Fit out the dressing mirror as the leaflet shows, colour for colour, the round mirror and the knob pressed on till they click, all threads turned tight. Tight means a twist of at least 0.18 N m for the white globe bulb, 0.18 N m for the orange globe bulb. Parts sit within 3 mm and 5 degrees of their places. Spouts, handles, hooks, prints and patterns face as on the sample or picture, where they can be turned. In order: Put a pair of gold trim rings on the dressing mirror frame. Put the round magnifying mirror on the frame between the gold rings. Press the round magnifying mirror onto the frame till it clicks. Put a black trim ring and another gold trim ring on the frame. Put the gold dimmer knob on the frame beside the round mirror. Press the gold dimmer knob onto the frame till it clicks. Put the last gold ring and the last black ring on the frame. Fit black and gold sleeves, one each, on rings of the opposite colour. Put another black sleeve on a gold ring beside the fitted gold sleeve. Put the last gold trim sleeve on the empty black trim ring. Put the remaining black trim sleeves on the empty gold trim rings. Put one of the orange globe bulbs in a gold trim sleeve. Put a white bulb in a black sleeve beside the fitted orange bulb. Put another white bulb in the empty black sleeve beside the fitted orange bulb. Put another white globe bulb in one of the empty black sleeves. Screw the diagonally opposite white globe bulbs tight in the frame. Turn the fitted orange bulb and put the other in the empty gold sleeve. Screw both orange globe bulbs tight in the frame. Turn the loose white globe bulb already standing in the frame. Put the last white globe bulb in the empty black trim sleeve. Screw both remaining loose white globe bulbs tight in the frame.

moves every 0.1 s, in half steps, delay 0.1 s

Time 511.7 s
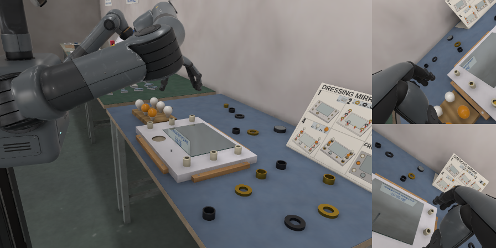C522 R496562486500600500597500526096t517487622i529606624m506607625r482607621e487523391 L453559569500600499403499474096t517513622i529394623m506393625r482393621e364571557

hold
R498500501501500502500
R491504505504500507500
R479508512511498516500e501500496
R462510519518498526500e500498492
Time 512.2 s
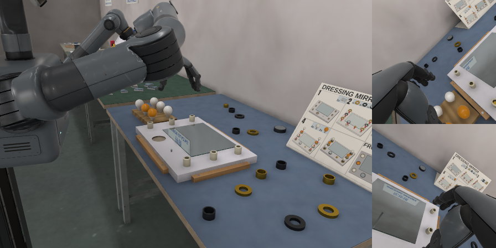C522 R494563488494600504596505527096t517487622i529606623m506607625r482607621e487523391 L453559569499600499403499474096t517513622i529394623m506393625r482393621e364571557

R448508527525500537500e501502489
R437502533530502546500e502504485
R427490537535508557500e503504480
R425474542540514568500e503506480
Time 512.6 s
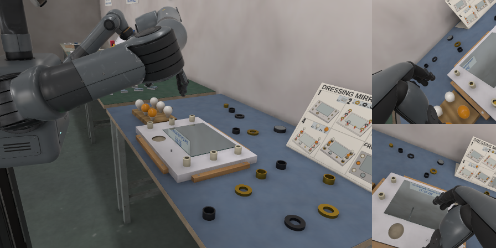C522 R479562496462589525591530529096t517487622i529606623m506607625r482607621e487523388 L453559569500600499403499474096t517513622i529394623m506393625r482393621e364571557

R428456546542520575500e504508476
R442434546544526581500e502508479
R463416544543534585500e503510474
R489406541540538588500e503512474
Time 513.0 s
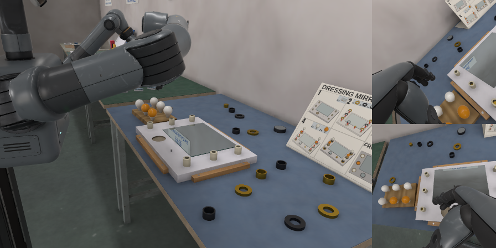C522 R465548507430542558566569529096t517487622i529606623m506607625r482607621e488525383 L453559569500600499403499474096t517513622i529394623m506393625r482393621e364571557

R515402537537542587500e502508477
R542408530532544582500e500506479
R558418521526542578500e500508479
R568434512522540569500e501510481
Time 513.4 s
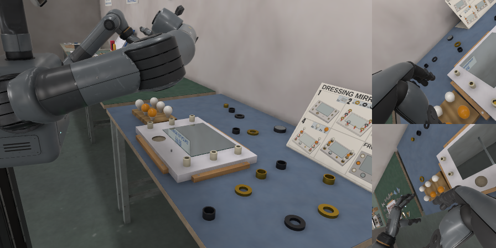C522 R473526514445484582525591534096t517487622i529606623m506607625r482607621e488526379 L453559569500600499403499474096t517513622i529394623m506393625r482393621e364571557

R570452505518536557500e501510483
R563466501515530546500e501506487
R546478499509520533500e500502492
R527488499505512519500e499500496
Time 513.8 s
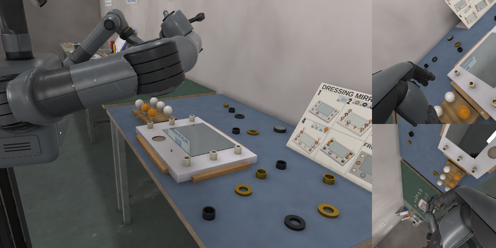C522 R487517515474460588500591541096t517487622i529606623m506607625r482607621e488527376 L454559569499600499403499474096t517513622i529394623m506393625r482393621e364571557

hold
hold
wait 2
R500500500
R504500501501502502500
